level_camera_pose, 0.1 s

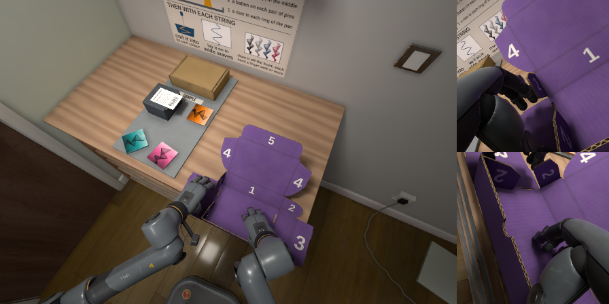R 57 753 74, 3 99 -13, -22 13 97, 96, tips 18 -17 120, 29 109 122, 6 108 121, -18 106 121. L -101 733 193, 19 96 19, -39 25 -89, 66, tips 17 -6 124, 27 -88 125, 6 -88 125, -16 -89 121. Base. Camera 1636, -3 89 45, 100 3 0
R514688269503599487478513597096t500500500i500500500m500500500r500500500 L475683298519596519461525411066t500500500i500500500m500500500r500500500 B500500500

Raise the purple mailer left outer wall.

R515691268503598483478517596096m500504501 L471683300522596520459527413066t499500500r500501500
